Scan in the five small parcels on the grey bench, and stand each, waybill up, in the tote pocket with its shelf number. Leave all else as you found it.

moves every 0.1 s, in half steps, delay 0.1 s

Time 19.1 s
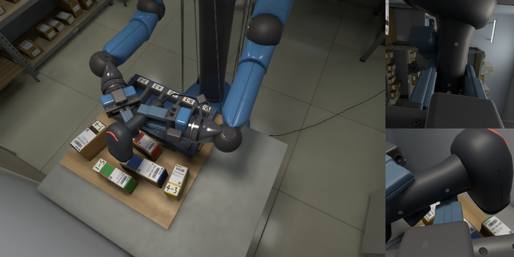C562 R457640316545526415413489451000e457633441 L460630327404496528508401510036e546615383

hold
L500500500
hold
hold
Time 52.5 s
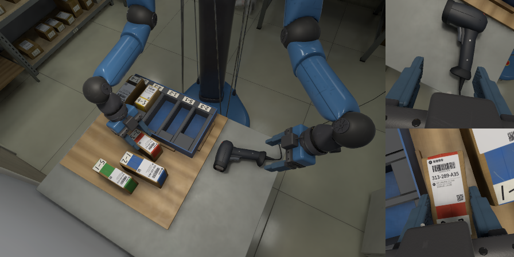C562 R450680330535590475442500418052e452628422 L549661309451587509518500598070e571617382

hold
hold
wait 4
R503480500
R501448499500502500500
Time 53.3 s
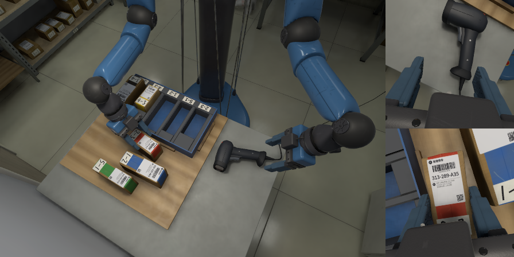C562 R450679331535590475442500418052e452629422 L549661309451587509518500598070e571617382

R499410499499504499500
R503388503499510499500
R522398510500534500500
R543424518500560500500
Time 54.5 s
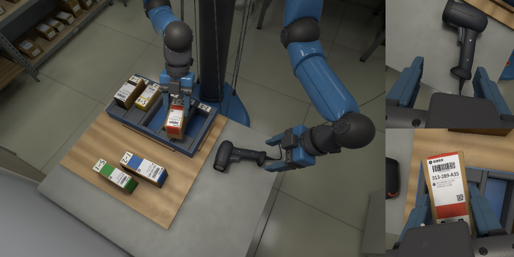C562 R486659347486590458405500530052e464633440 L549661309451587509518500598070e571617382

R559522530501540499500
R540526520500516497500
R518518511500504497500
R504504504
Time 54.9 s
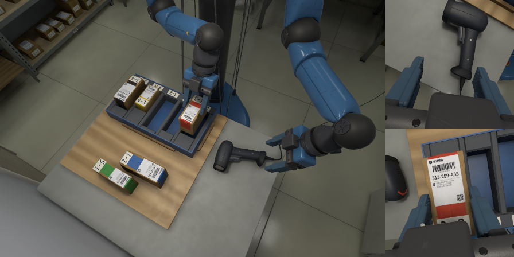C562 R495663351479590461412500547052e466632439 L550661308451587509518500598070e571617382

R499498501500500500500
hold
R500500500
R503512500
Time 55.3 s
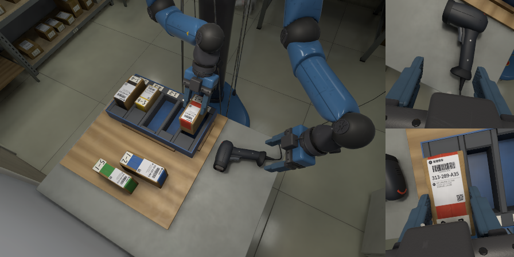C562 R495663351479590461412500547052e466632439 L549661308451587509518500598070e571617382

R501522501
R500524503
R499526501
R500534500
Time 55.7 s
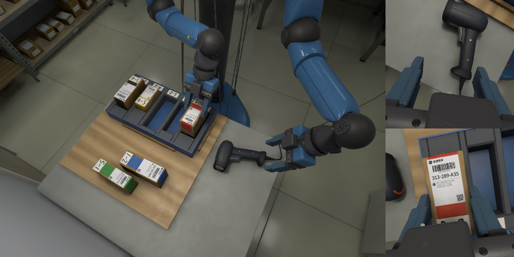C562 R495670351479590461412500547052e466633440 L549661309451587509518500598070e571617382

R500544500
R501540501
R501530501
R500516500
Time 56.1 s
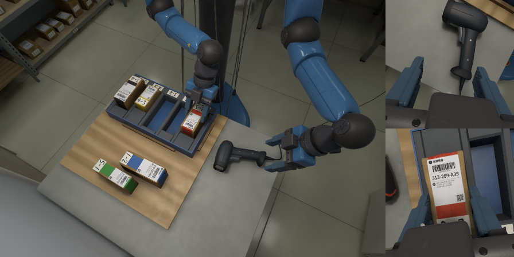C562 R496678351479590461412500547052e465633441 L549661308451587509518500598070e571617382

hold
hold
R500498500500500500510
R500498500500500500505
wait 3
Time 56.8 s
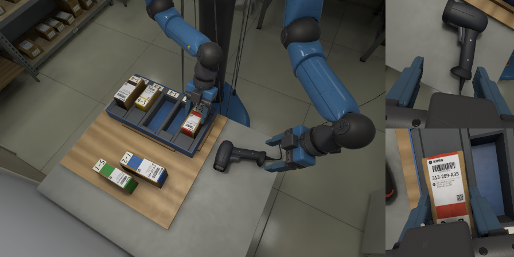C562 R495678351479590462412500547052e465633441 L549661308451587509518500598070e571617382

hold
hold
hold
R500496500
R500474500
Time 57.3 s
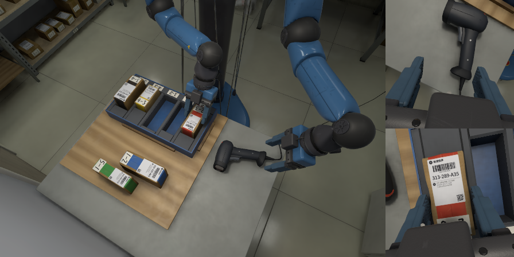C562 R495677351479590462412500547057e465633441 L549661308451587509518500598070e571617382

R494452497500498500500
R470448476506482500500
R443456452510464499510
R428474441514446501500
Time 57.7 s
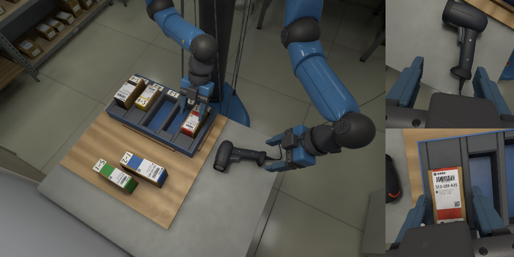C562 R489668346485591462406499534057e465632439 L549661309451587509518500598070e571617382

R426492440517434504500
R428500439514428503500
R428504441508426500500
R430504444504424499500
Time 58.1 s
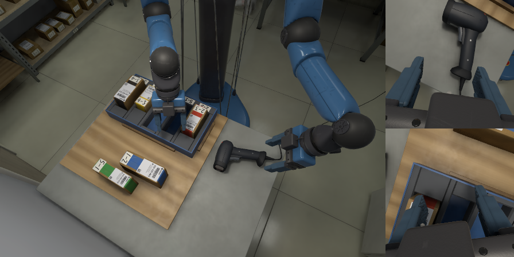C562 R472667332503595469402497481067e462631428 L549661308451587509518500598070e571617382

R435504446500424497500
R437504446495426494500
R436504447490428492500
R437502449489432491500
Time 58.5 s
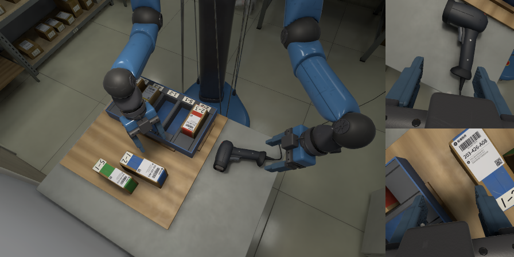C562 R458668320524594474428500431067e455626414 L549661309451587509518500598070e571617382

R443502452491440490500
R451502461493458490500
R462500470496478493500
R480498483499490499500
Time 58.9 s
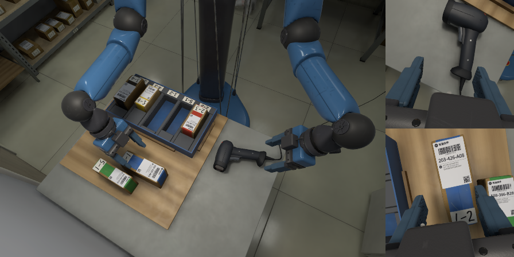C562 R446669311540590480455500411067e446617400 L549661308451587509518500598070e571617382

R494498497
hold
hold
hold
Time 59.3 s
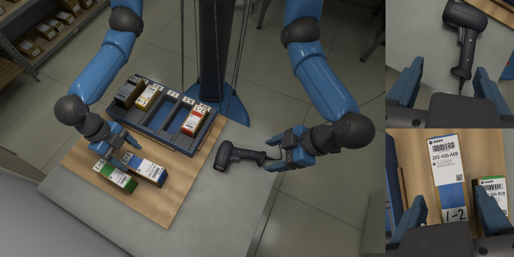C562 R446669311539590481456500410067e445616399 L549661309451587509518500598070e571617382

hold
R507516496
R515534492
R519542491
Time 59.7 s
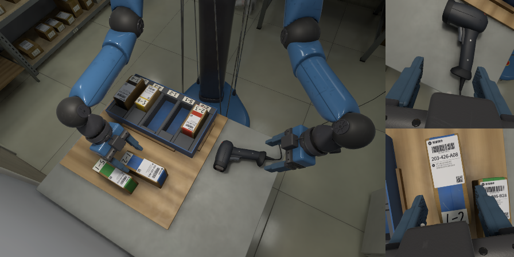C562 R448674309539590481456500410067e446616398 L549661308451587509518500598070e571617382

R520544490500500500460
R519544494500500500460
R515552502506500497460
R514552503510500496460
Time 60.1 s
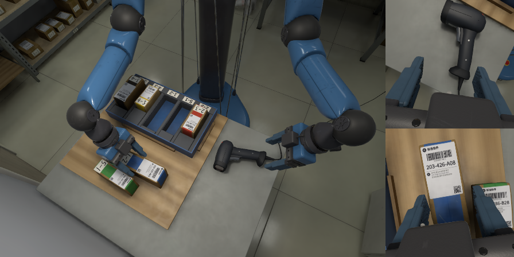C562 R450675308537590475455494411047e447615397 L549660310451587509518501598070e571617382

R514552503512498495460
R511550501512498495468
hold
hold
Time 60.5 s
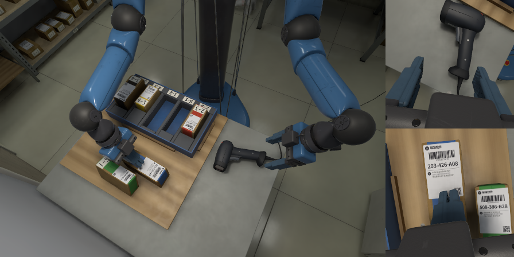C562 R451676309538590479455498411000e447615397 L550660310451587509518500598070e571617383

hold
hold
hold
hold
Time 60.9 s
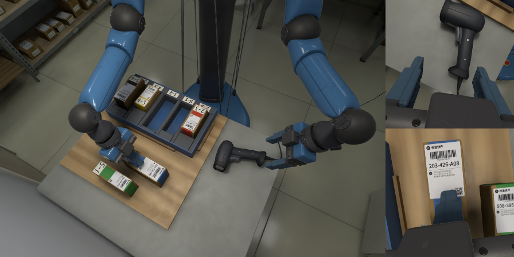C562 R451676309539590480455500411000e447614396 L550660310451587509518500598070e571617382

R503514497
R500488503
R496472504499504499500
R490466512499508499540
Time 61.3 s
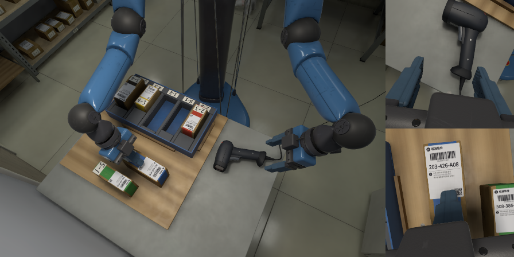C562 R451674308539590480454500411000e447617399 L549662307451587510518499598070e571617382

R486470521500510500540
R485476522499510501540
R490488512500506500540
R496500501500502500540
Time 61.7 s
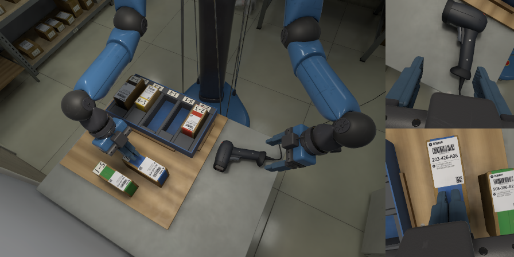C562 R448669313537590477448500414020e447619403 L549661309451587509518500598070e571617382

R499504496500500500540
R500502497500500500540
R500498500500500500528
hold
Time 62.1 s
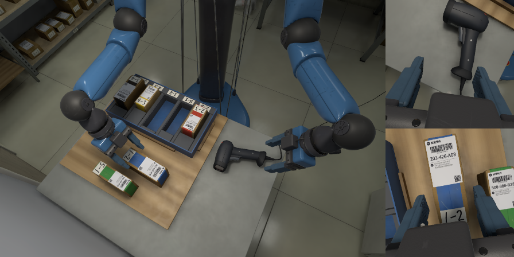C562 R448669312537590477448500414077e447619403 L549661308451587509518500598070e571617382

hold
hold
R507518496
R515536492
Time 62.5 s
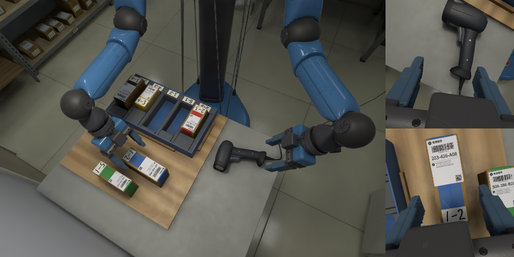C562 R448670312537590477448500414077e447619403 L549661309451587509518500598070e571617382

R519544491
R520544490
R517536492
R512524495
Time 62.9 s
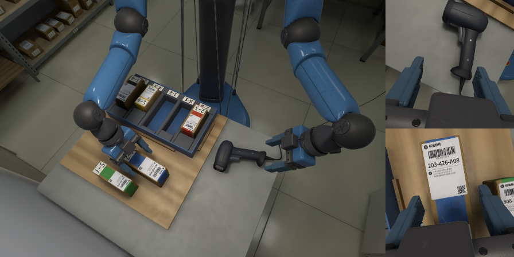C562 R453680310537590477448500414077e448618401 L549661308451587509518500598070e571617382

R504512496
hold
hold
R500500503500500500460
R500500503500500500460
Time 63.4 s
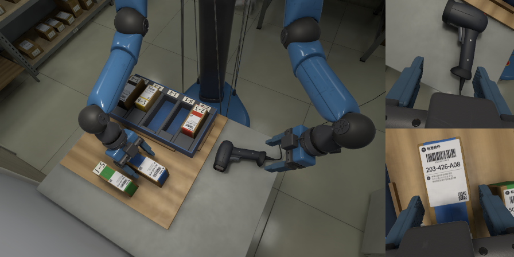C562 R453681310537590477448500414077e449618400 L549661308451587509518500598070e571617382

R500500500500500500460
R500500500500500500460
R500500500500500500460
R500500500500500500490
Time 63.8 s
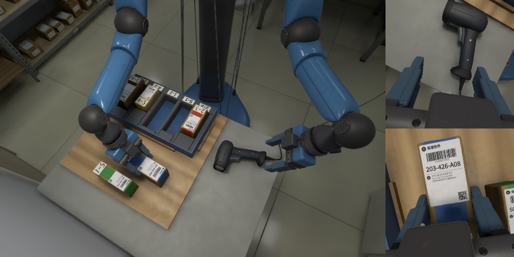C562 R453681310537590477448500414056e449618400 L549661308451587509518500598070e571617382

R500500500500500500490
R500500500500500500490
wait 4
R500474503
R501448507500502500500
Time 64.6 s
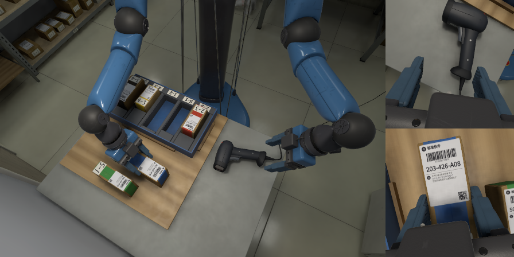C562 R453680310537590477448500414055e449618401 L549661308451587509518500598070e571617382

R506430522500518500500
R511424542500538500500
R513434559499554499500
R514450571499564499500
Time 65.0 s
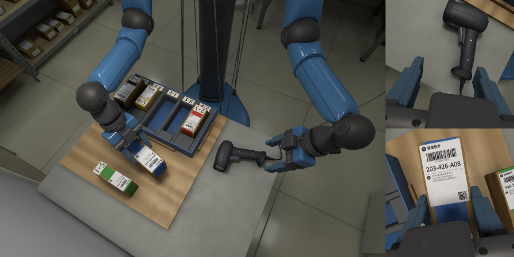C562 R455664318530590468428499431055e453626414 L549661308451587509518500598070e571617382

R513464577501570499500
R515474579501570499500
R515480581500570500500
R514486584500570500500
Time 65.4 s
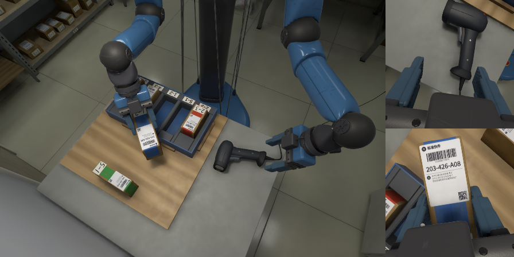C562 R458658335509590457402499478055e459632436 L549661308451587509518500598070e571617382

R514492587499572499500
R516496589499572499500
R514508587500566500500
R513522580501558499500
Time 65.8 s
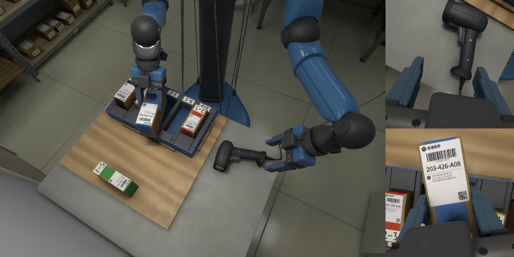C562 R461658357484590459407500536055e459633454 L549661309451587509518500598070e571617382

R510534556501538499500
R506538530500516500500
R502526511
R501508504
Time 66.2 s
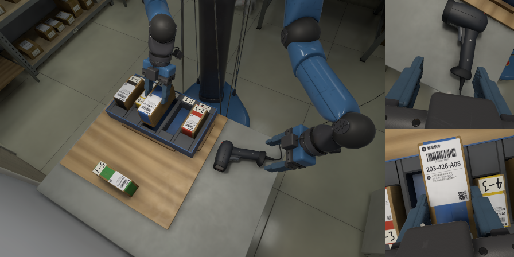C562 R462665363479590461412500548055e457633461 L549661308451587509518500598070e571617382

hold
R501498501500500500500
R500500500
R500510500
R501520501
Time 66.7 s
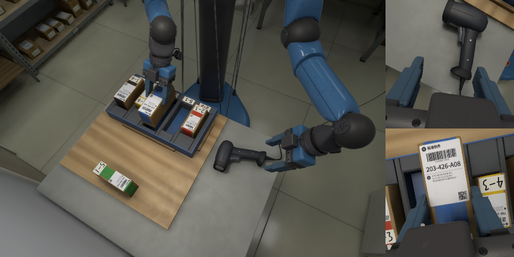C562 R462667363479590462412500548055e457633461 L549661308451587509518500598070e571617382

R501524501
R501526501
R501534501
R500542500
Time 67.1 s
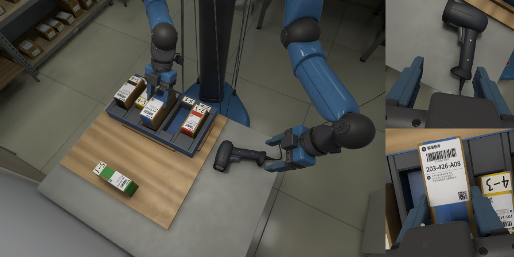C562 R463674363479590462412500548055e457632463 L549661308451587509518500598070e571617382

R499540501
R499532501
R501518501
R501504501
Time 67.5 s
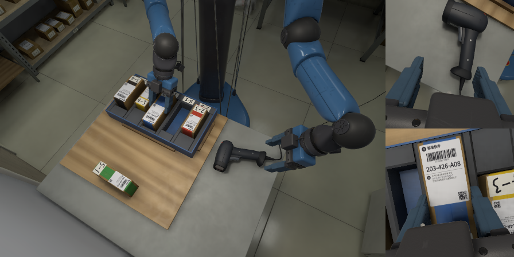C562 R462680363479590462412500548055e457632464 L549661308451587509518500598070e571617382

hold
hold
R500500500500500500510
R500500500500500500505
hold
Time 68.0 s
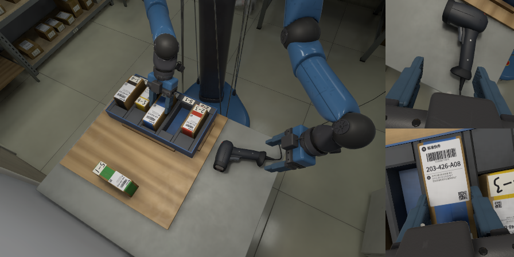C562 R462680363479590462412500548066e457632464 L549661309451587509518500598070e571617382

hold
hold
hold
R500486500
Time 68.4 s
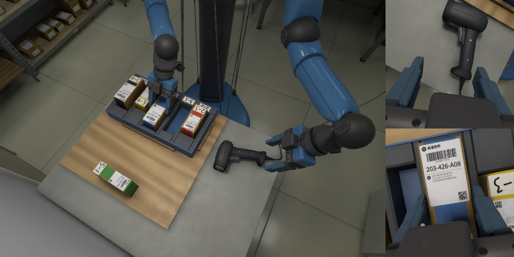C562 R462680363479590462412500548060e457632464 L549661308451587509518500598070e571617382

R500462500
R490446483500494500500
R467446449499482501500
R449456420500464503505
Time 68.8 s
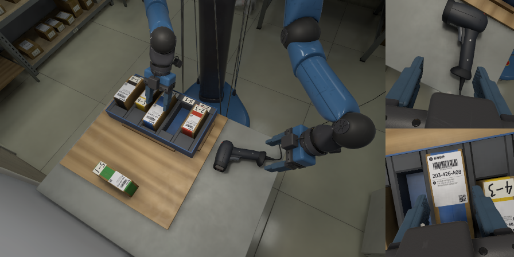C562 R458669356483590459408500538060e458633459 L549661309451587509518500598070e571617382

R439476404505442506500
R437490398507428510500
R440496401505424512500
R444500408504424510500
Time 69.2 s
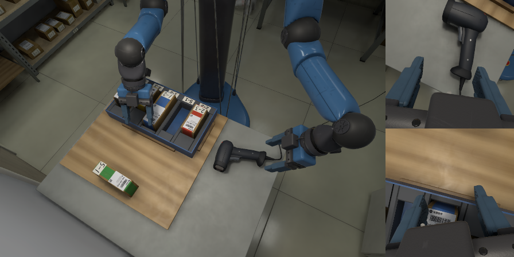C562 R446667336497591458401493492065e458632438 L549661308451587509518500598070e571617382

R446500414500424508500
R447498415497424506500
R449500417496426504500
R454500426499432499500
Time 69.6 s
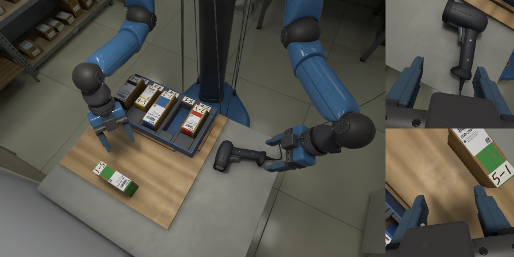C562 R432667315520591463426489434065e448625415 L549661309451587509518500598070e571617382

R465502440503446492500
R470500449508458488500
R474498459509470489500
R478496466507482493500
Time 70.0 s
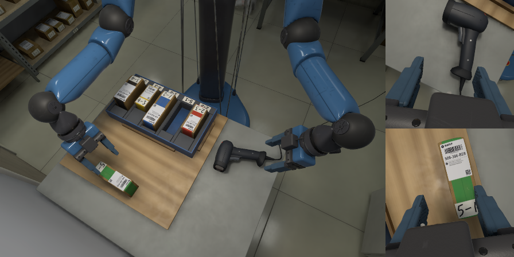C562 R425667304537590476448499415065e436609393 L549661308451587509518500598070e571617382

R487498482
R496498496501498501500
hold
hold
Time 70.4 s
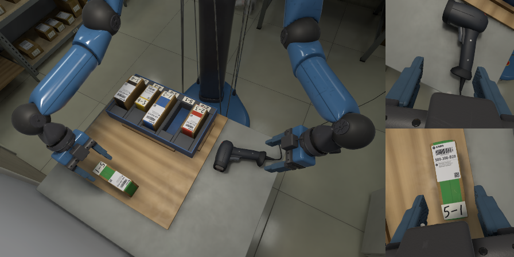C562 R424667302538590478450500414065e433604388 L549661308451587509518500598070e571617382

hold
hold
R507518496
R513534491
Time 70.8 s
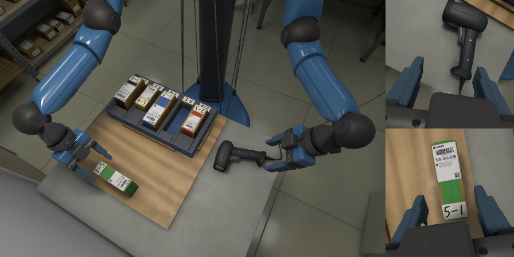C562 R425669302538590478449500414065e434603388 L549661308451587509518500598070e571617382

R518542487499500499500
R519544488
R515538492
R510524493
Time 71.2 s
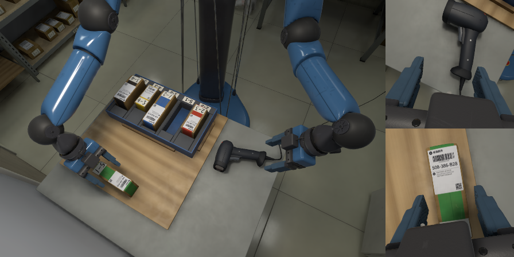C562 R429679299538590478450500414065e434598383 L549661308451587509518500598070e571617382

R506510497
hold
R500500500
R500500500500500500460
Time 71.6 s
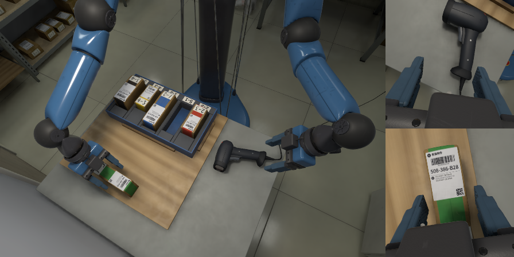C562 R430680299538590478449500414065e433596381 L549661309451587509518500598070e571617382

R500498500500500500460
R500500500500500500460
hold
hold
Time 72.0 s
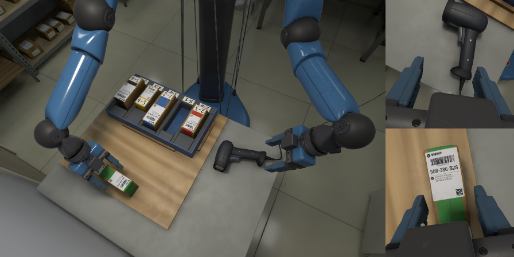C562 R430680299538590478450500414047e433595381 L549661308451587509518500598070e571617382

R500498503500500500460
R500498503500500500490
R500498500500500500490
R500498500500500500490
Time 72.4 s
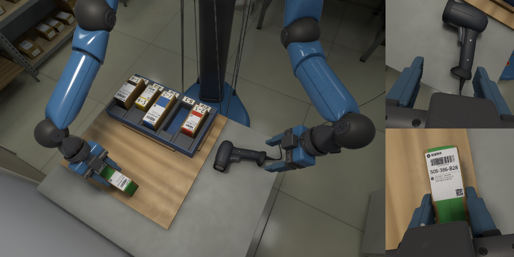C562 R430680299538590478450500414044e433596381 L549661308451587509518500598070e571617382

hold
hold
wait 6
R500496500
hold
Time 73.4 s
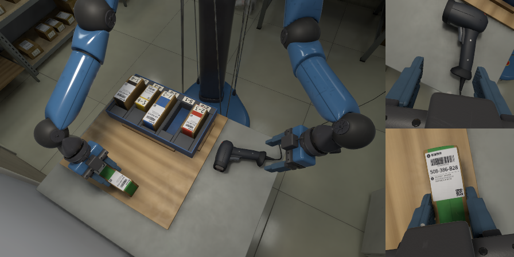C562 R430679299538590478450500414044e434596381 L549661308451587509518500598070e571617382

hold
hold
R500474500
R500446500500502500500
R504428504500510500500
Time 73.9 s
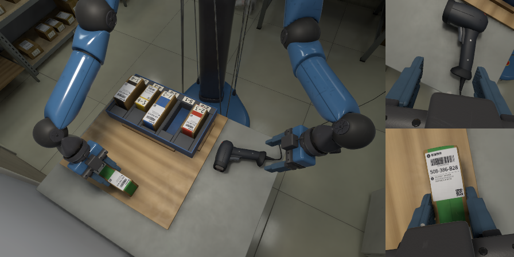C562 R429674299538590477449500414044e435601385 L549661308451587509518500598070e571617382

R508420509500518500500
R513424515500524500500
R528444531500532500500
R543466547501538499500
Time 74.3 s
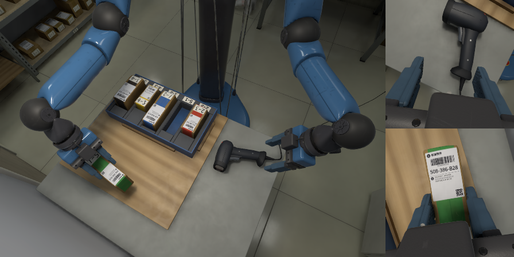C562 R433658303532590471434499425044e441612395 L549661308451587509518500598070e571617382

R552474558500542497500
R565478571499550499500
R578482586500560500500
R583484592501564499500
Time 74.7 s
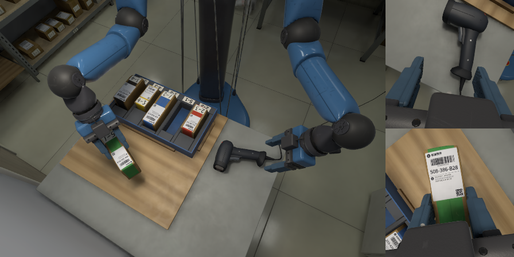C562 R447653318518590460410499456044e452626416 L549661308451587509518500598070e571617382

R582484593500564497500
R580486594499564499500
R580486594500564500500
R580486594501564499500
